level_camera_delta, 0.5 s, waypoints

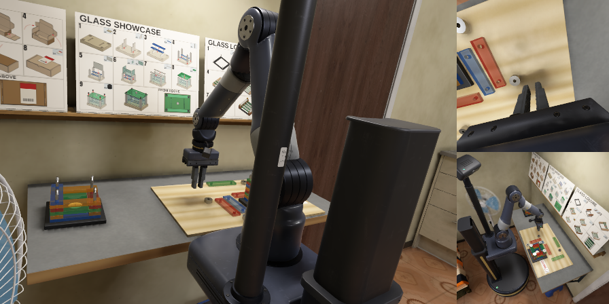R -53 385 979, -1 100 0, -86 -1 -51, 13. Base. Camera 463, 3 26 97, 99 -14 0

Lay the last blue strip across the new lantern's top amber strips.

R617538558501498499500 B500500500
